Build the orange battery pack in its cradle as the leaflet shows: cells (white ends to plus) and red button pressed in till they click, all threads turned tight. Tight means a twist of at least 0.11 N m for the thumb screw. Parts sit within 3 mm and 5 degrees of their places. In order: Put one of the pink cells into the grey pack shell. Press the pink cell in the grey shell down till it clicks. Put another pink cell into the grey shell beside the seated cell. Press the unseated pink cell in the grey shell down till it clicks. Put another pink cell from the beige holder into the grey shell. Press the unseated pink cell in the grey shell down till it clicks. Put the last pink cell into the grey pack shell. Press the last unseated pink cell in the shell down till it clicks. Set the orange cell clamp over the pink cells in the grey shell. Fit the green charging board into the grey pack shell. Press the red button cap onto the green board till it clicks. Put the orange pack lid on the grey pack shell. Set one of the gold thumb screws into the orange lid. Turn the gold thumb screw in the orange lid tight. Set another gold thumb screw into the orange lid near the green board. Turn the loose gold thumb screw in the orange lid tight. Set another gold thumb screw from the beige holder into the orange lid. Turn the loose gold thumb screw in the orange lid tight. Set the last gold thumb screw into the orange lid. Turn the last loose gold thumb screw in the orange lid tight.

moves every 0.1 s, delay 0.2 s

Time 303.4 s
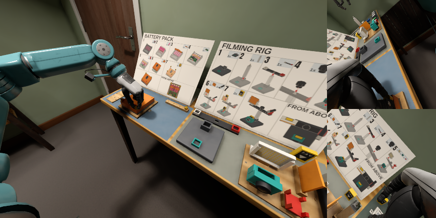C541 R606533269500600500540500592016t515525625i515569626m506543574e626526194 L469575343501600500408501538002t518466624i516442626m507455563e395529308 E524541

L500500499500508500500
hold
hold
Lt497479492i504523490
Lt498493498i501508498
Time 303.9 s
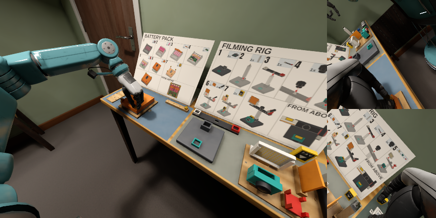C541 R606533269500600500540500592016t515525625i515569626m506543574e626526194 L469575343501600500415501552002t519466624i516442626m507455563e398529311 E524541

Lt500501500i500499500
Li499499500
Lt500501500i500498500
Lt500502500i500498500
Lt499505499i499494499m500500502
Lt497506499i499494499m500500504
Lt497503500m500501504
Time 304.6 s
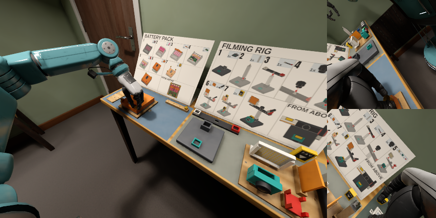C541 R606533269500600500540500592016t515525625i515569626m506543574e626526194 L469575343500600500415500552006t519469625i516440626m507455563e398529311 E524541

Li500498500m499501507
L500498500t498501500i500497500m499500504
L500490500500497500500t499501500m499499504
L501481500500493500500m500500502
L506478501500481500500m500500502
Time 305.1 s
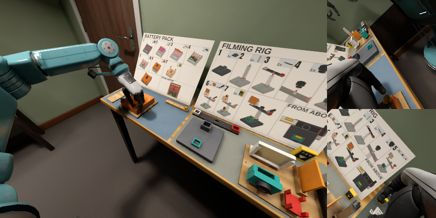C541 R606533269500600500540500592016t515525625i515569626m506543574e626526194 L469574343500600500415500552014t516474624i515433625m506456570e398529311 E524541

L513480502500469500500m500500502
Re500501500 L520485503500462500500m500500502e491490491
L526489503500461500500i500501500e497487494
L531494503500460500500e503485498
L534497504500460499500m500500501e511483503
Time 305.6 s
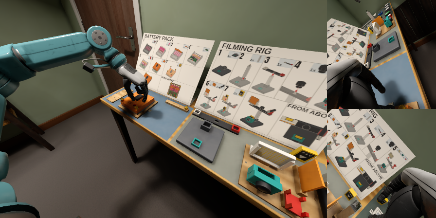C541 R606533269500600500540500592016t515525625i515569626m506543574e626526194 L474565344500600500401500514016t515475624i515431625m506456573e395525307 E524541

L536499504500461499500e519478506
L537500504500461500500
L537501504500460500500
L538500505501460500500
L537500505501460500500
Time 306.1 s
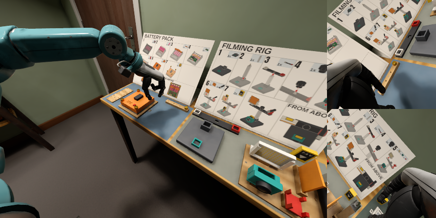C541 R606533269500600500540500592016t515525625i515569626m506543574e626526194 L491563346499600499416499446016t515475624i515432625m506456574e403514309 E524541

L537500505501460500500e564471505
L536501504501459500500
L535502504501459500500
L532507504501460500500
L528510503501461500500
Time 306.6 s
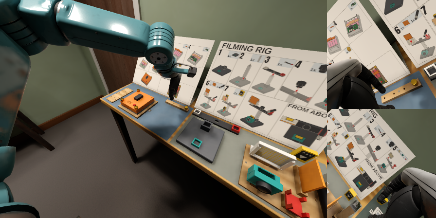C541 R606533269501600500540500592016t515525625i515569626m506543574e626526194 L511563348500600499473499404016t515475624i515432625m506456574e432500313 E524541

L522515502501462500500e557516498
L516518501500464500500e549523499
L509518501500471500500e537520498
L504515501501480500500
L501508500501490500500
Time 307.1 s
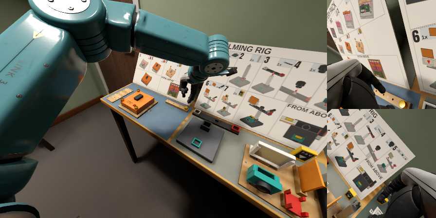C541 R606533269501600500540500592016t515525625i515569626m506543574e626526194 L524569350500600499542499409016t515475624i515432625m506456574e464505313 E524541

hold
hold
hold
hold
L500505500
L499510501
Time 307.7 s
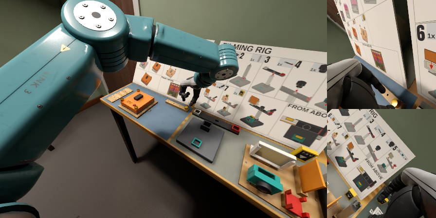C541 R606533269500600500540500592016t515525625i515569626m506543574e626526194 L525573350500600500558500419016t515475624i515432625m506456574e470509312 E524541

L499513501
L500513500
L500511500
L500509500
L500506500
